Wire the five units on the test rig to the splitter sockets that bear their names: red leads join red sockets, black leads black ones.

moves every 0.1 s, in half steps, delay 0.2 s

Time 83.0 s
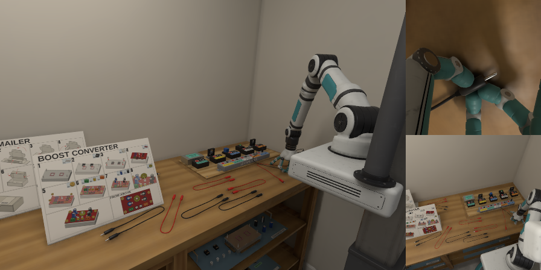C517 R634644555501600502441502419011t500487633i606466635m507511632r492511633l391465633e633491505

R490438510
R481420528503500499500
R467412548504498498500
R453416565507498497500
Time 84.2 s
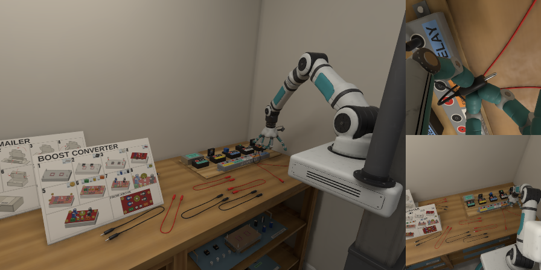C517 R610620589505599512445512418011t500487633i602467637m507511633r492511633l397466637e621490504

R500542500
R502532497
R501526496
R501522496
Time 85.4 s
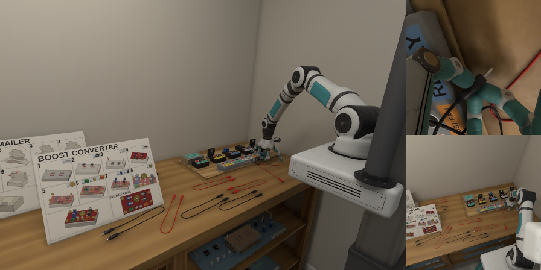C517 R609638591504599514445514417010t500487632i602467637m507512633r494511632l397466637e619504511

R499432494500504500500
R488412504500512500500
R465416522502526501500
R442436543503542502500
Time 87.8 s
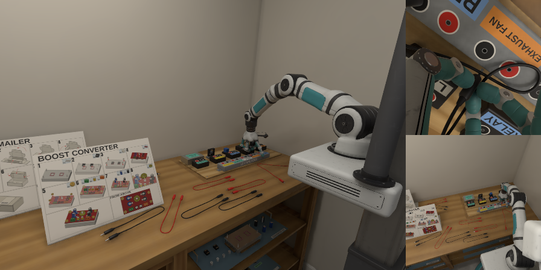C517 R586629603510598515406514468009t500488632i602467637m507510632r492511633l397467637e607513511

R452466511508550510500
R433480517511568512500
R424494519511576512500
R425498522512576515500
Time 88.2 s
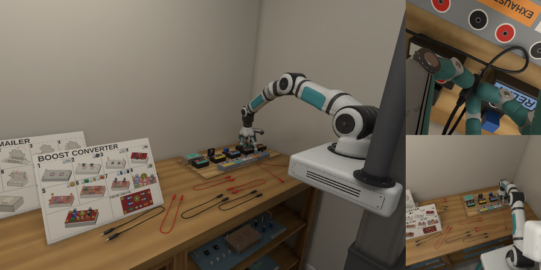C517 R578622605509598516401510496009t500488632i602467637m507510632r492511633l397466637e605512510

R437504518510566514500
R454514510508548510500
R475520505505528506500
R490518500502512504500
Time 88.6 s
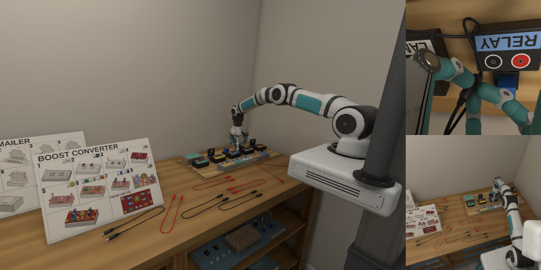C517 R563623609509598518411499546009t500488632i602467637m507509632r492511633l397466637e598524510

R500512500
R503506499502500501500
hold
hold
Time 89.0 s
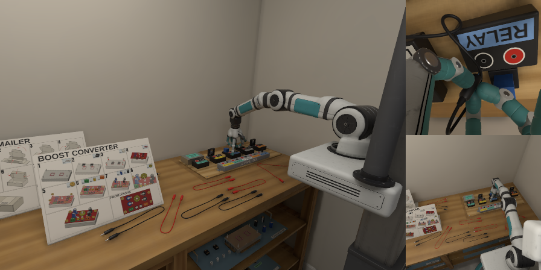C517 R561627610508598519416497553009t500488632i602467637m507509632r492511633l397467637e596531511

hold
hold
R502498497
hold
hold
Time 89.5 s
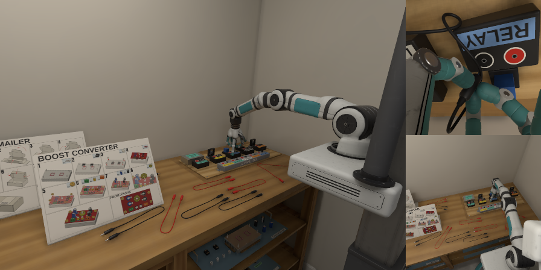C517 R561627610508598520415496553009t500488632i602467637m507509632r492511633l397467637e596531510

R503504495498500496500
R504508493496502492500
R502512494
R501510496
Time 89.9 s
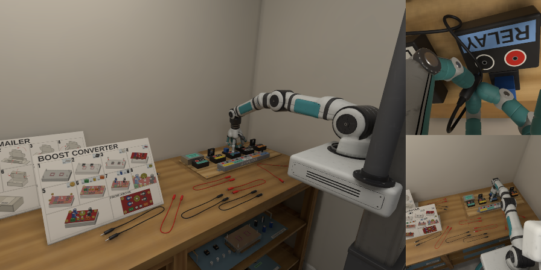C517 R561627610510598518415499553009t500488632i602467637m507509632r492511633l397466637e596532510

R502506494
R502502494
R501500496
R499500494
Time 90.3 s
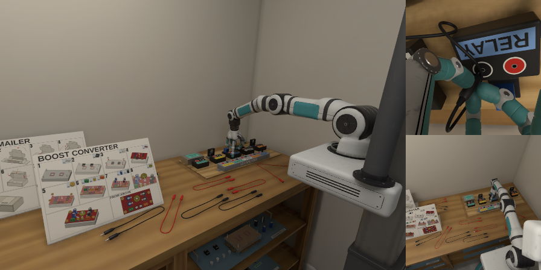C517 R561630609512598517416500554009t500488632i602467637m507509632r492511633l397467637e596536510

R496500492498500503500
R495500489498500506500
R497500491497500508500
R497500491496498509500
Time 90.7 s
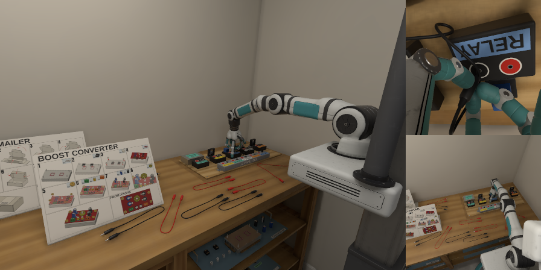C517 R560630608510598517416500554009t500488632i602467637m506509631r492511633l397467637e595536510

R498500492497498508500
R498500492498500506500
R499500494499500504500
hold
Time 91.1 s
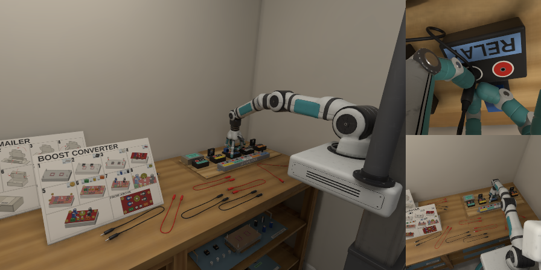C517 R559630607505599515416496553009t500488632i602467637m506509631r492511633l397467637e596532511

hold
Rt500503498m499498499r502497497
Rt500507495i500500501m497495497r505493495l501500500
R503502499t500511491i498501502m494492493r507490491l502501502
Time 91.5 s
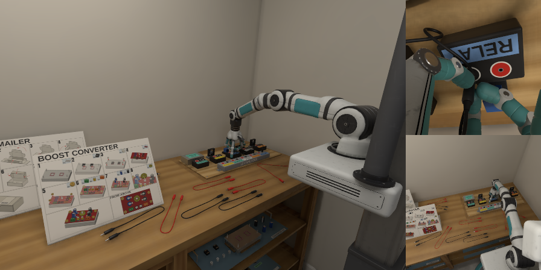C517 R559630606503599515416495553009t500488632i602467637m506509631r492511633l397467637e597531511

R503504499t500513490i496501503m494492493r508489490l505502503
R502506497i494502504l506502504
R501508496i493502504l504501503
R499510497i493502504l505501503
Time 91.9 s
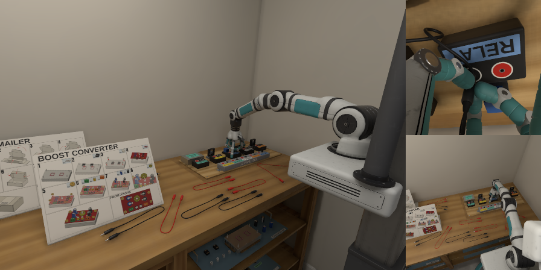C517 R559631607503599515416495553007t500488632i600468639m506507630r493511633l400468640e597532511

Ri494502503r507488490l504501502
R501506498i495502503l501500500
Rl501500500
Rl502501501
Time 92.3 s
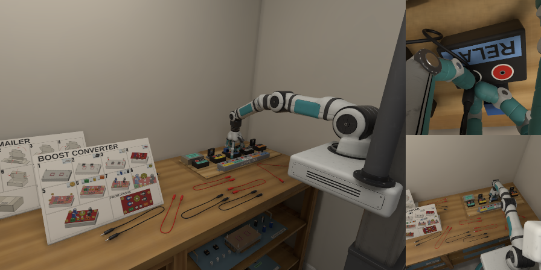C517 R559632607504599515416495553007t500489632i592470644m506507630r493512633l406469643e597533511

hold
Ri499500500l504501502
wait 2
R501504496l502501501
R501502496
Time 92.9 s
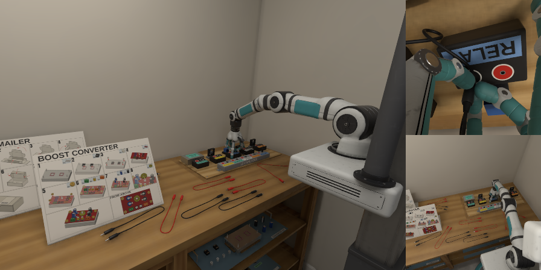C517 R559632607504599515416495553007t500489632i589471645m506507630r493512633l409470644e597534511

R499500497t500508493i506498497m497497496r504491493l495499497
Rt500500498i516495491m501503500r500498497l487496492
Rt500494500i516495490m505508502r496503499l484495490
Rt500493501i513496491m505509503r496504500l484495489
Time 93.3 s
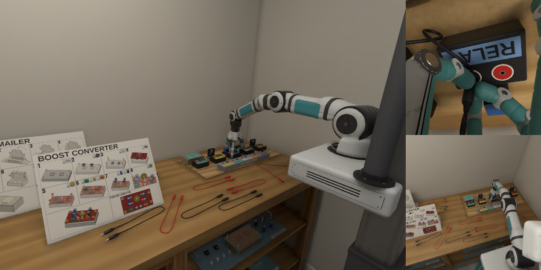C517 R559632607504599515416495553007t500489632i590471645m506507630r493512633l409471645e597533511

Rt500493502i511497491r496504501l487496490
R504498498t500497501i508497493m502503501r497503501
Ri506498495
R504496498r498501501
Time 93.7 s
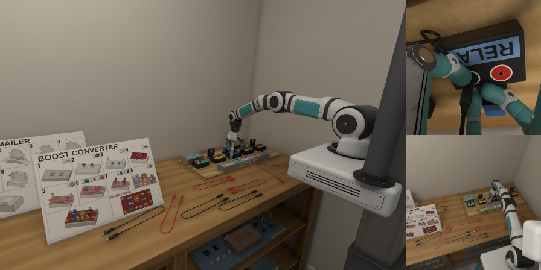C517 R559632607504599515416495553020t500482632i607465634m510514632r490514632l391465633e597533511

R506482502
R509470504
R508464503
R504470498r501499500
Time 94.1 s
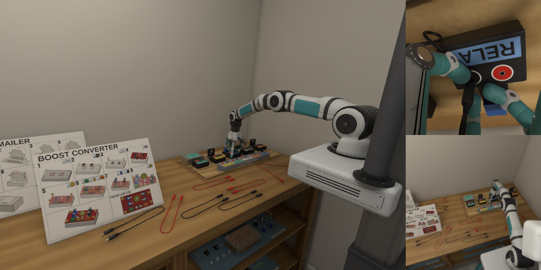C517 R559631607504599515416495553022t500481633i613463629m511515633r488516633l387464629e597532511

R502482497
hold
hold
hold
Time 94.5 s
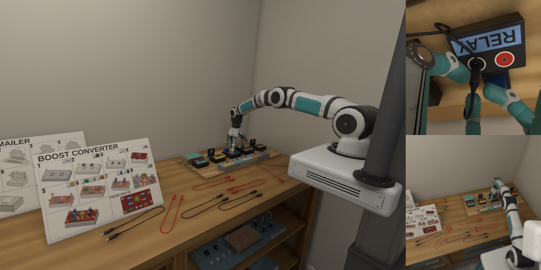C517 R560625607503599515416495553022t500481633i613463629m511515633r488516633l387464629e597528511

R501498503
R500498507t500502500m499499500r501498500
R501500506t500505500m497496500r503496500
Rt500505500r503496500
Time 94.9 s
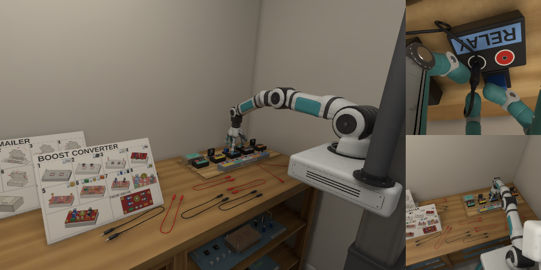C517 R560625608504599515416495553022t500481633i613463629m511515633r489515633l387464629e597529511

Rt500505500m497496500r503496500
Rt500505500m497496500r503496500
Rt500505500m497496500r503496500
Rt500501500m497496500r503495500
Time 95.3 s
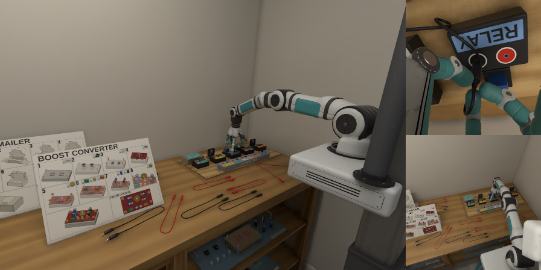C517 R560625609503599515416495553011t500487633i613463629m508511633r492511633l387464629e597531511

Rt500499499m500499499r504495499
Rr505494501
Rr505494500
Rt500503499m497497498r502498497
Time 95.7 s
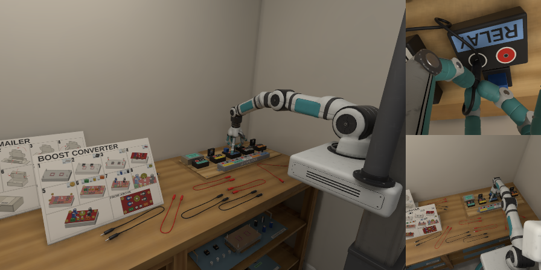C517 R560625609503599515416495553006t500488633i613463629m508509634r494506634l387464629e597531511

Rt500508495i497501503m494494495r504496492l503501502
Rt500512492i494502505m492491492r506493489l506502505
Rt500510492i493502506r506493491l506502505
Rt500507495i494502505m495493494r505495494l506502505
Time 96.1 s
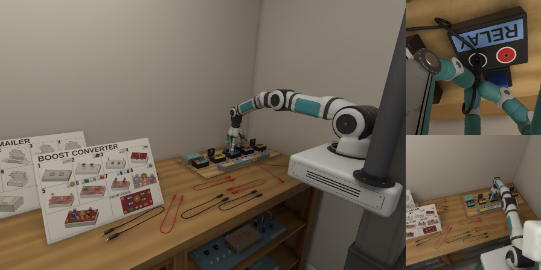C517 R560625609503599515416495553004t500488632i612464630m508509633r495505634l389464631e597531511

R502502494i494502505m494493494l506502505
R502504489i494502504l506502505
R502510489t500508494m494492493r505494493l506502504
R502516494m493492493r506494493
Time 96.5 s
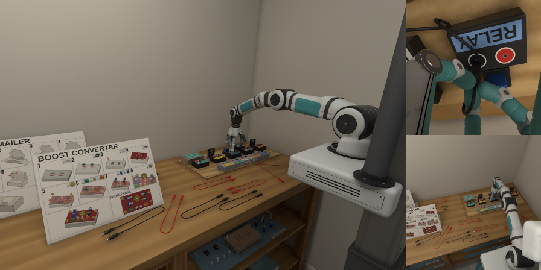C517 R560625608503599515416495553003t500490632i604466637m507509633r496504633l396466637e597531511

R502522497t500509493i496501503m493492493
R502526497i494502503r507493493l504501502
R502532497m493491493r507493492l505501503
R503536495t500510493i497501502m493491493r507492492
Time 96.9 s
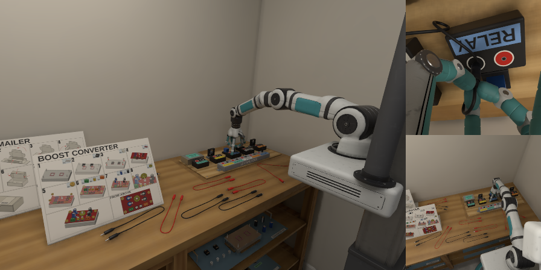C517 R560626608503599515416494553002t500490631i599468640m507508632r495504632l401468640e597530511

R504536493t500511492i497501502m493491492l504501502
Ri497501502m492490492r508492491l503501502
hold
Rt500512492i497501501r508491491l503501501
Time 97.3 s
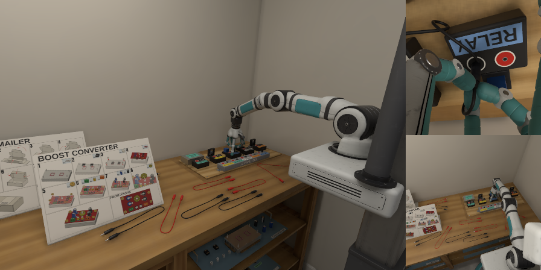C517 R560627608503599516416494553003t500489630i594469643m506508631r495505631l407469643e597532511

R504530493
R504518493i498501501
R504504493r508491492l501500500
R501502496t500507495i505498498m495494495r505496494l494498497
R499500497t500497499i513496492m501502499r498505499l485495491
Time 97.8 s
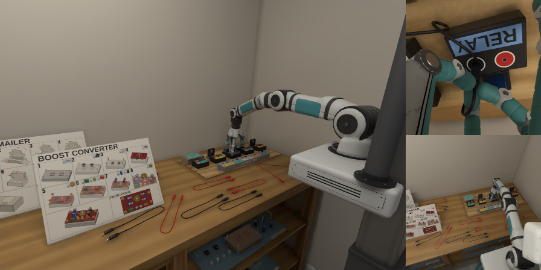C517 R560627608503599515416495553002t500490631i590471644m506508631r495505632l410471644e597532511

R499498497t500491501i518494488m505507501r494511500l481494488
R499492497t500498502i516495488m502502501r498506501l484495489
R502482497t500496503i511496491m503503502r497506502l489497491
R502476497t500496501i507498494m503504501r497504501
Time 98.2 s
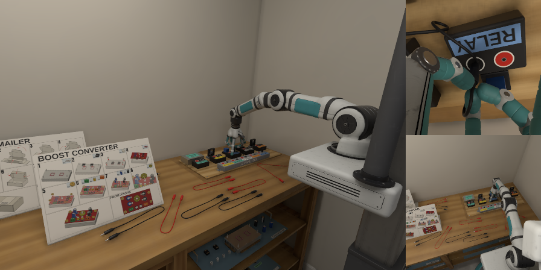C517 R559627608503599514416495553012t500485631i604466637m508511631r492510631l395466636e597531511

R502466497t500491500m505507500r495507500
R501454498t500490500m506509500r493509500
R501448498t500489500m507510500r491511500
R502450497t500490502m507509502r492510502
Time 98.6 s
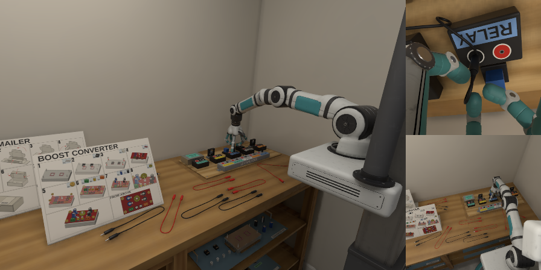C517 R559621608503599515416495553025t500479633i612464629m512516632r489516632l388464629e597527510

R502462497t500493501r495506502
R501476498
hold
R501496498
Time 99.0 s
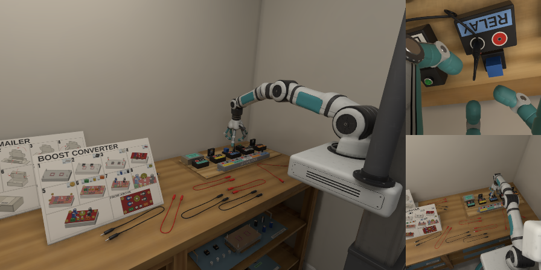C517 R559612608503599515416495553048t500468634i613464629m519525634r481527634l387464629e598521509

hold
hold
R504510498t500502499m499499499r501499499
R504524498t500505499m497496499r503496499
R502536497t500508499m495494499r505493499
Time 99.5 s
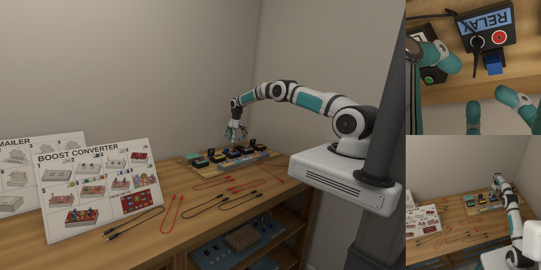C517 R559611608503599515416495553050t500468634i613464629m519526634r480527634l387464629e598520509

R501540498t500510499m494492499r507491499
R501542498t500507500m496496500r504495500
R501536498t500505500m497496500r503495500
R502526497t500502499i500500501m499499499r501498499l500500501
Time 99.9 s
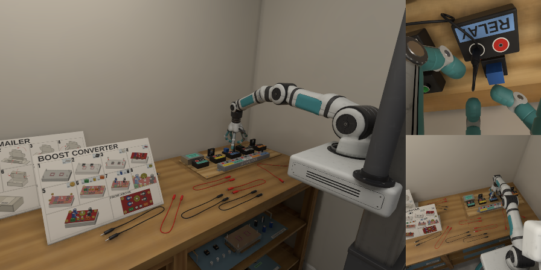C517 R559618608504599514416495553035t500475633i613464629m515521633r485521633l387464629e597525510

R502516497t500506496i496501504m497495496r504495496l503501503
R502508497t500499500i499500500m500499500r501499500l500500501
Rt500503498i498500501m498496498r503497498l502501502
Rt500506497i498501502m496495497r505494497l506502505
